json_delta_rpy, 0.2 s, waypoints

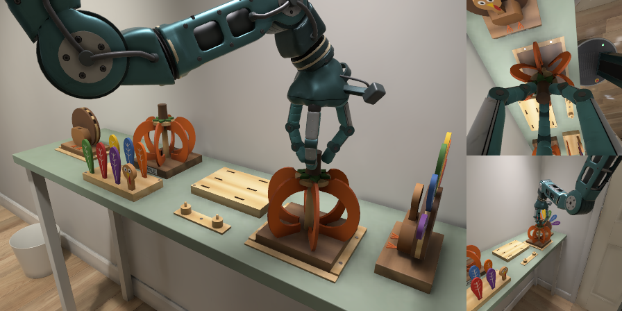R 494 -185 166, 0 0 -100, -80 60 0, 23, tips 0 -24 152, 16 9 153, -15 9 154. Base. Camera 18 -446 381, 68 63 -37, 68 -73 -1

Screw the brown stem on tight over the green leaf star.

{"arm": {"position": {"x": 0.0, "y": 0.1, "z": -1.1}, "rotation": {"roll": 0.5, "pitch": 0.2, "yaw": -10.0}, "grip": 0.09, "thumb": {"thumb_x": 0.0, "thumb_y": 4.0, "thumb_z": -1.0}, "index": {"index_x": -6.0, "index_y": -4.0, "index_z": -3.0}, "middle": {"middle_x": 8.0, "middle_y": -4.0, "middle_z": -4.0}}, "base": {"forward": -0.1, "left": 0.0, "turn_left": 0.0}}
